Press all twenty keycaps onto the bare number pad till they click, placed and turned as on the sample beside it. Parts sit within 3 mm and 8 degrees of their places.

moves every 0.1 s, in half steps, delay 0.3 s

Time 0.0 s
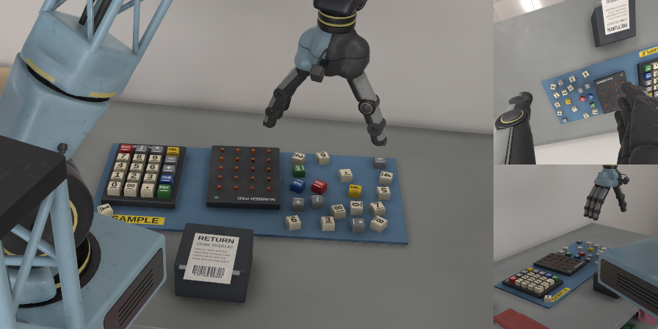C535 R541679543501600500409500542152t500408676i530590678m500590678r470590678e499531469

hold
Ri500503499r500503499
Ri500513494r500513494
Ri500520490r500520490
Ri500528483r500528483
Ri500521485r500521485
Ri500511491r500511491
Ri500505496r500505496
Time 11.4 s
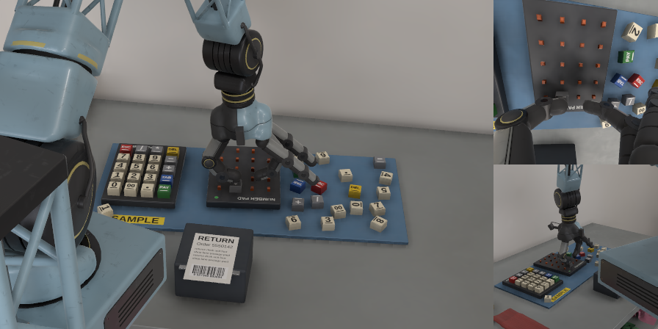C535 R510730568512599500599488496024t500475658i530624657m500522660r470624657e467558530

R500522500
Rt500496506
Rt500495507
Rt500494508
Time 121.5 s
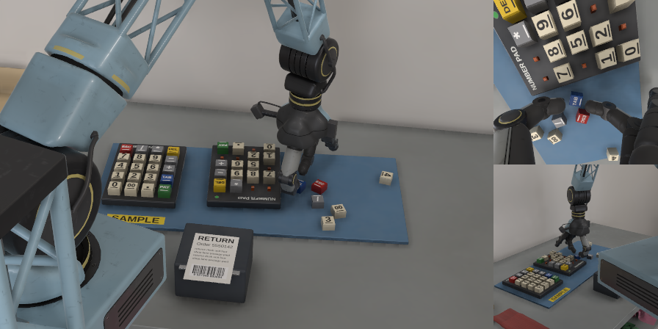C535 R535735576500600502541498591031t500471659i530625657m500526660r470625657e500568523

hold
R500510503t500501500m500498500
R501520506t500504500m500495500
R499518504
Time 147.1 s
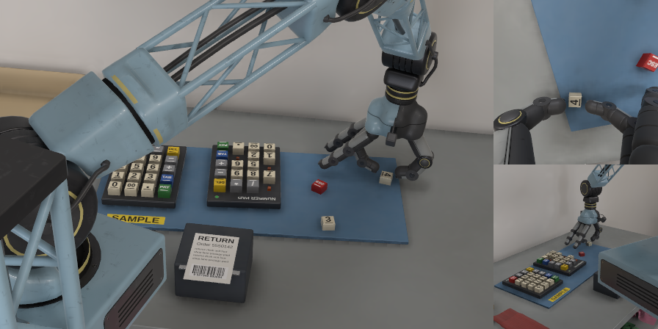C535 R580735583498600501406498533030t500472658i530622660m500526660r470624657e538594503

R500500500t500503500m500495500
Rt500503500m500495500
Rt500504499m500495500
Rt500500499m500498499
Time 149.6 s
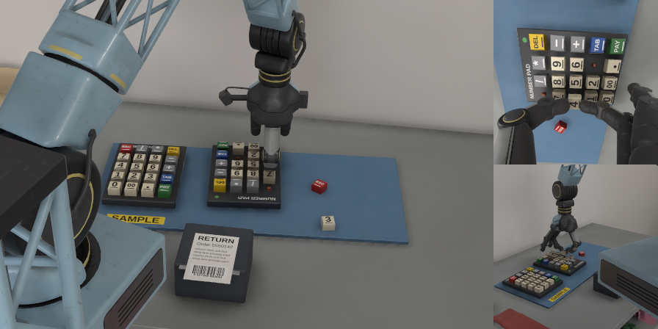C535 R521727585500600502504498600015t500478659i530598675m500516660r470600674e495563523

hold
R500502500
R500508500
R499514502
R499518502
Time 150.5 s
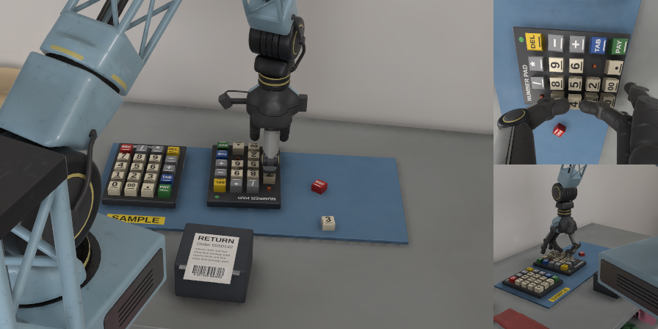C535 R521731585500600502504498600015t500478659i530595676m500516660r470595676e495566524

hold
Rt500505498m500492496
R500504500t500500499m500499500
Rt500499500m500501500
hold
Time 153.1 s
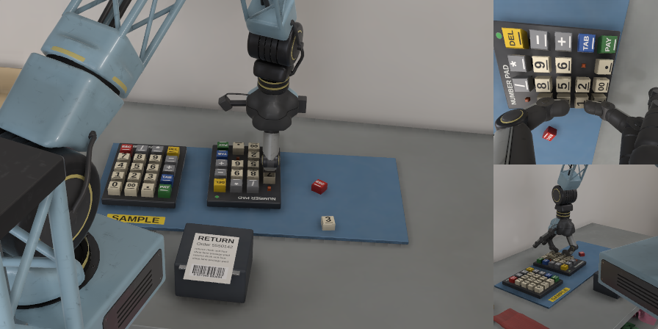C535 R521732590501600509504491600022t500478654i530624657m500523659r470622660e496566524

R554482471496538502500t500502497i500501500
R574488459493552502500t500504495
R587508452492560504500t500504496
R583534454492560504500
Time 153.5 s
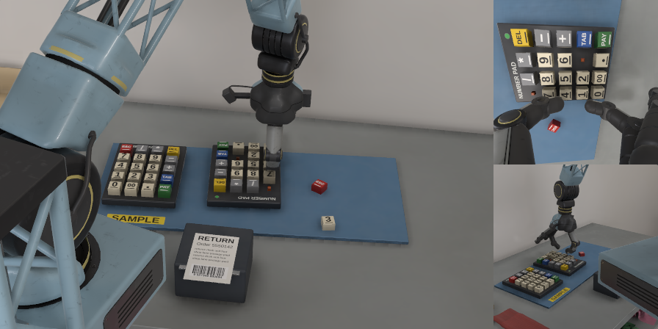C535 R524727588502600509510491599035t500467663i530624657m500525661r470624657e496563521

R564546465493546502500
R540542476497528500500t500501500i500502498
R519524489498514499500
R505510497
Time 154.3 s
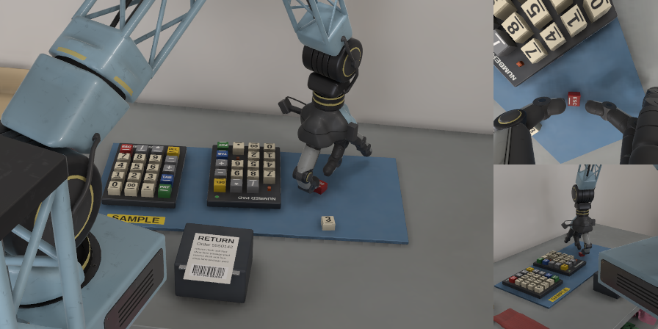C535 R546734576501600501561498579031t500472658i530623659m500526660r470625657e502571524

hold
hold
R501510498t500502500i500502498m500499500
R501520498t500505500m500495500
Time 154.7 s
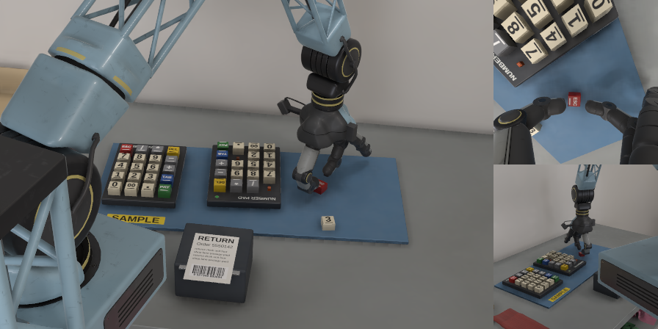C535 R546735576501600501561498579031t500472658i530623659m500526660r470625657e502571524

R500518500
Rm500495500
Rt500503499m500495500
Rt500503499m500495500
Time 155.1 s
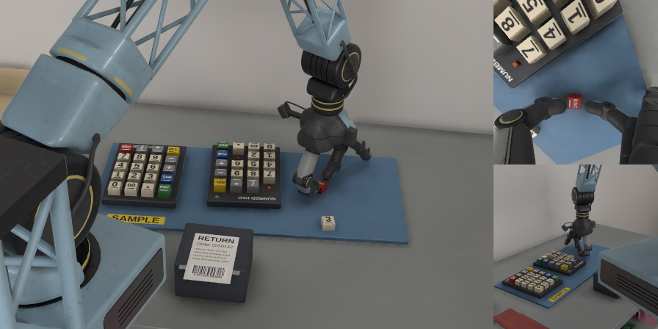C535 R546737576501600501561498579026t500474658i530622659m500523660r470625657e503572524

Rt500503500m500495500
Rt500500499m500498499
Rt500501499i500500499m500496498r500496504
R498494499500502500500i500499501r500494505
R494474498500514500500t500503499i500499501m500495498r500493506
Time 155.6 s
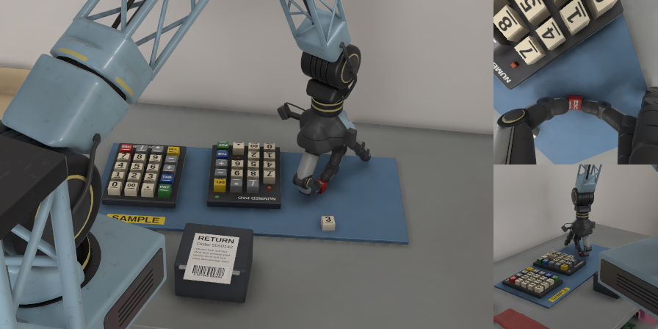C535 R546737576501600501561498579017t500477658i530622660m500518660r470625657e503573525

R488452496500530500500i500500499
R478442492500558500500t500504498i500499501r500494504
R469444493500582500500t500505498i500497502m500495498r500494504
R463466491500598500500i500493505m500494498r500494504
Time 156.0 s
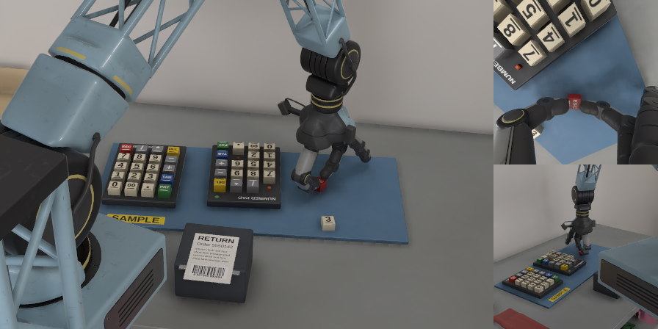C535 R545732575502600501569498572016t500477658i530619662m500516659r470618662e500569524

R460488489500604500500t500506498i500495504m500492497r500494504
R460500489499608502500t500506497i500494504m500491496r500494504
R461500491497608500500t500507497i500494504m500490495r500494504
R459500490498606499500i500496503m500489495r500494503
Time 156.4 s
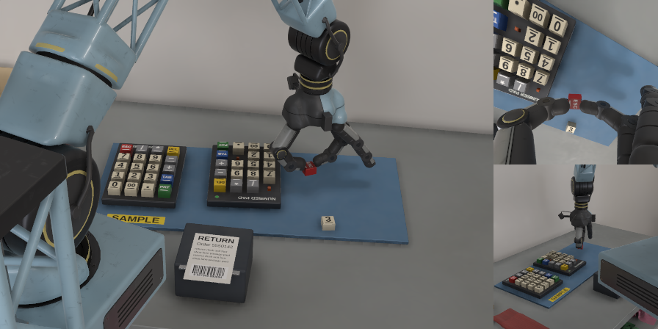C535 R539725573502600501597498523015t500478658i530614665m500517660r470612667e489563525

R460500489498606499500t500508496i500495503m500488494r500494503
R462500487500604500500m500487494r500495503
R463500488500602500500t500509495m500486493r500496503
R465506490500600500500i500495502r500495503
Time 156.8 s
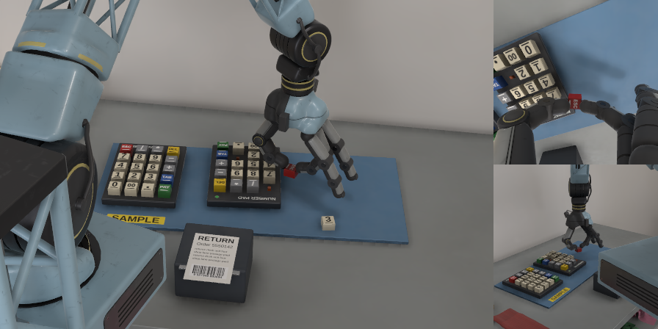C535 R530725571502600499585498447015t500478658i530609669m500517660r470604671e474563532

R466510491497594500500t500510495i500494503m500486492r500495502
R473514491497572500500i500494503
R483512496500546500500i500493503r500497501
R493508497500522500500
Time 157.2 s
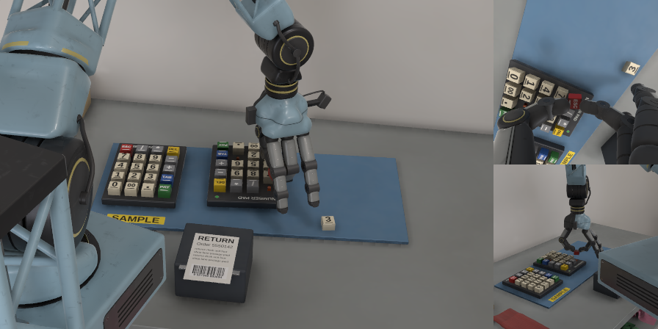C535 R522726568500600498518498402015t500478658i530602673m500517660r470598675e458565538

hold
hold
R500500500
hold
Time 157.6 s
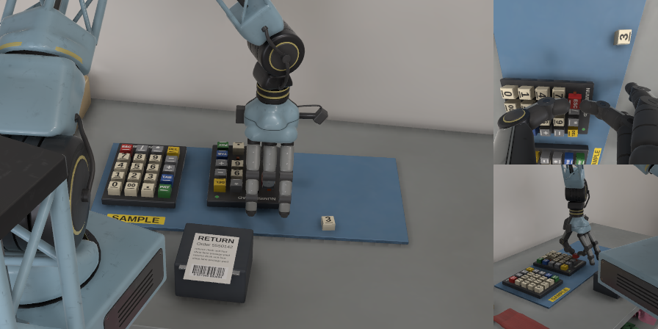C535 R520728568500600498496498400015t500478658i530595676m500517660r470595676e454567540

hold
R504508498
R507516498
R506518499
R502514501
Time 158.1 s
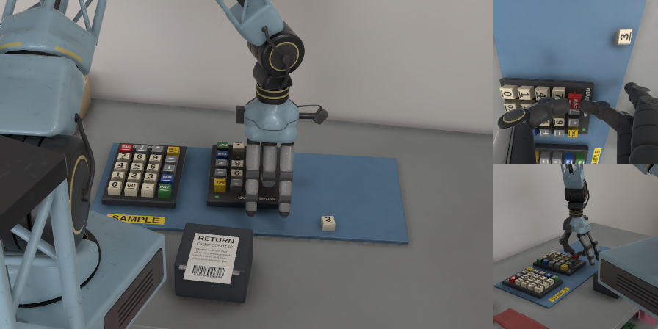C535 R520728568500600498497498400015t500478658i530595676m500517660r470595676e454567540

hold
hold
R500502500
hold
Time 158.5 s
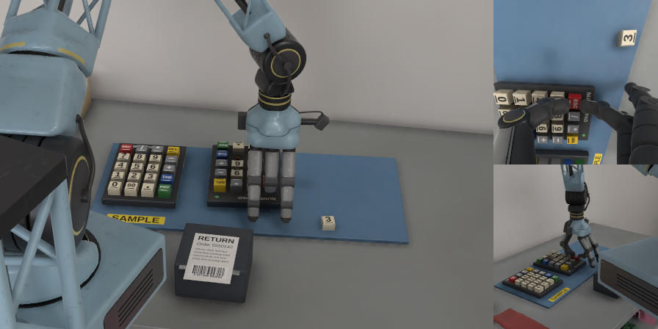C535 R520731568500600498497498400015t500478658i530595676m500517660r470595676e456569541

hold
hold
Rt500505498m500492497
Rt500500501m500499500
Rt500499500m500501500
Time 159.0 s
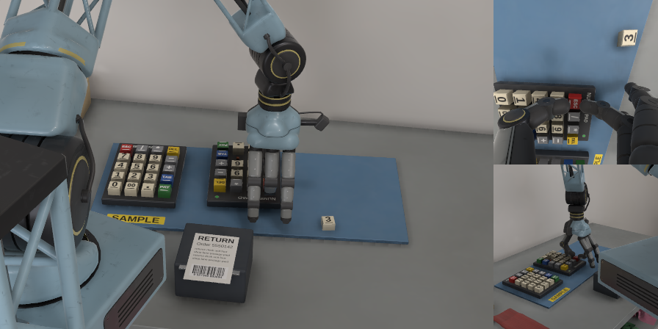C535 R520731568500600498497498400015t500478658i530595676m500517660r470595676e457569541

hold
Rt500498500m500502500
R500500500t500497500m500502500
R500492500t500494501m500504500
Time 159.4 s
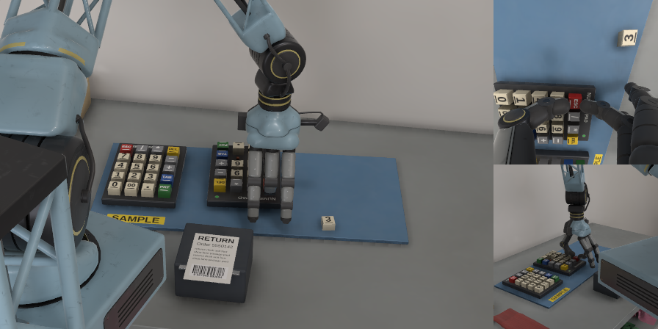C535 R520731568500600498497498400016t500478658i530595676m500517661r470595676e457569541

R500484497t500494501
R500484487494500501500t500497500i500511495m500503499r500511494
R500490477490500500500t500501500i500520489r500517491
R499500473487500500500i500520488r500517490
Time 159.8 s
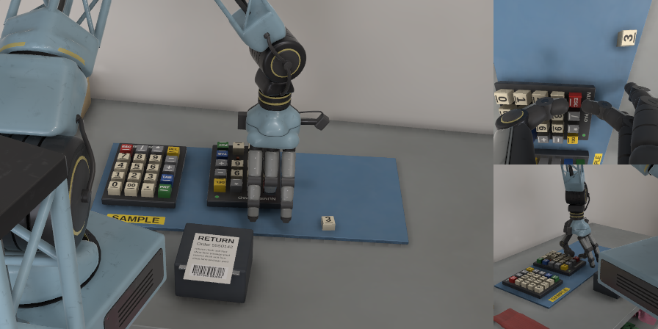C535 R520730567500600498497498400023t500474658i530595676m500521661r470595676e456568540

R499506473487500500500t500502500i500516489r500515490
R498520486i500511491r500513490
R500530500i500508494r500510492
R502528504r500506495
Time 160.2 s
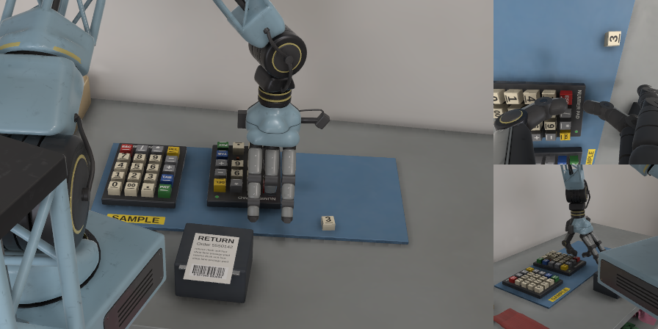C535 R520729562500600490497490401024t500475658i530616664m500522660r470614665e452570542

R502530501
hold
Rt500495506
Rt500494507
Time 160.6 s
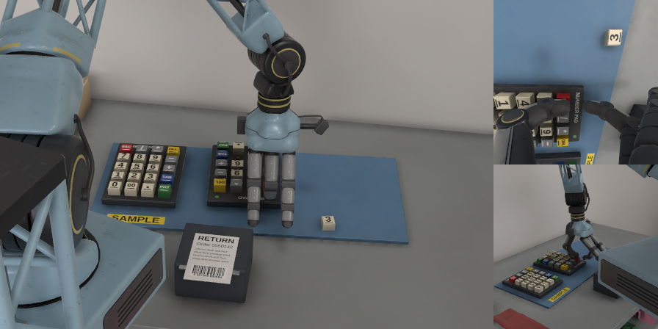C535 R520732563500600491497491400020t500479653i530624657m500522660r470623658e453572543

R500522497t500493508
R500518497t500489508m500502500
R498498499t500486509m500503500r500501499
R503478500t500484509m500503500
R517474501497500500500t500485508
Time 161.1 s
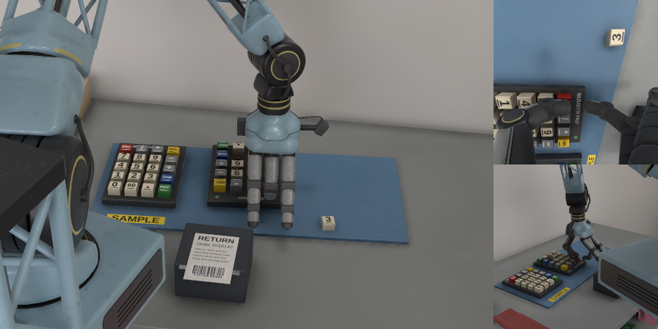C535 R520732563500600492497492400019t500480653i530624657m500522660r470624658e454572543

R538478495500498500500t500494502i500500499
R572484481504494501500t500503497
R596488467507492501500t500507496i500501499
R599508444508492499500
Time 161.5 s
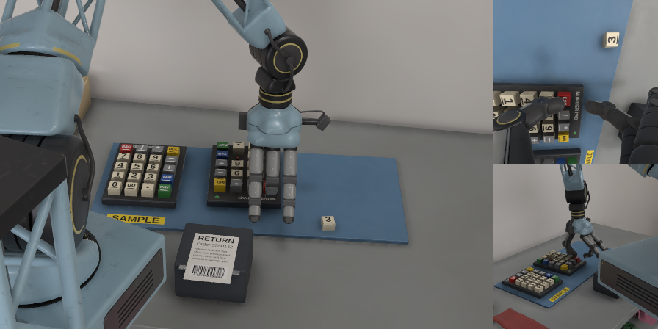C535 R522728563500600491497491400036t500466662i530624657m500525660r470624657e455570542

R584530431508492499500
R555542439507494501500t500502499e583510480
R532538457504496501500
R515524479
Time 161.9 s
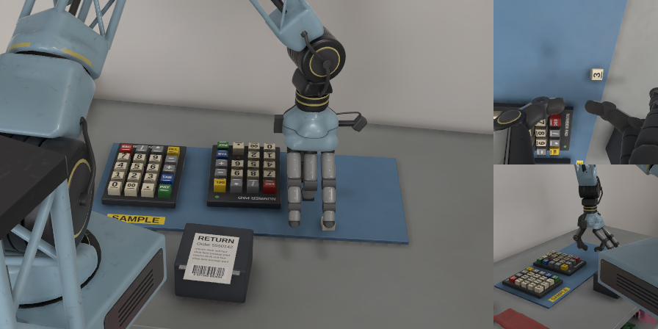C535 R541728554500600495503495400031t500471659i530625656m500525660r470624657e474569537

hold
hold
hold
hold
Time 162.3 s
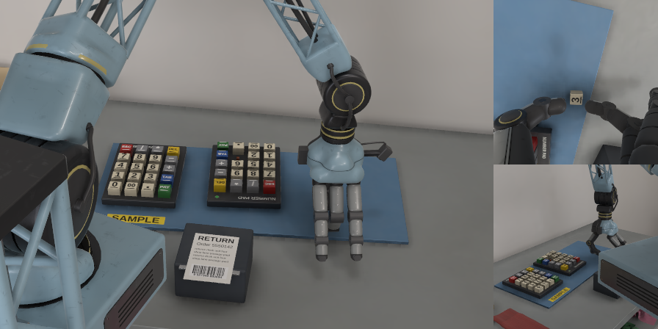C535 R547735547500600498505498400030t500472658i530625657m500525660r470624657e481571535

hold
R500512497t500503500m500497500
R501520496500502500500t500504500m500495500
R500516497t500504500m500495500
R500504500t500504500m500495500
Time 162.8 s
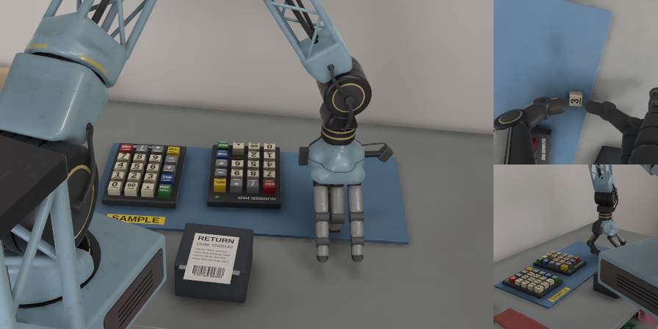C535 R547735546500600498505498400030t500473658i530625657m500525660r470624657e482571535

Rt500503500m500495500
Rt500503500m500495500
Rt500504499m500495500
Rt500500499i500499501m500498499r500500501
